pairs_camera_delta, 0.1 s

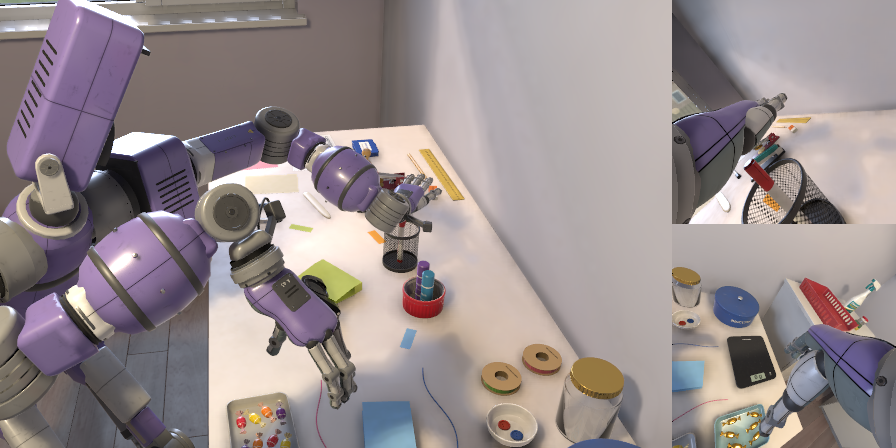R -33 178 838, 0 84 54, 81 31 -49, 96, tips 15 -12 123, 21 106 124, 4 106 125, -13 107 122. L 182 -11 1537, 17 51 84, -32 84 -44, 30, tips 56 -104 74, 27 -143 97, 4 -153 102, -18 -145 97. Camera 913, 0 -84 -54

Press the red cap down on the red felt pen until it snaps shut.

R: position x=+0 y=+0 z=+0 | L: position x=+0 y=-28 z=-18 rotation rx=+0.1 ry=-0.1 rz=+0.0 thumb thumb_x=+0 thumb_y=+0 thumb_z=+0 index index_x=+0 index_y=+0 index_z=+0 middle middle_x=+0 middle_y=+0 middle_z=+0 ring ring_x=+0 ring_y=+0 ring_z=+0
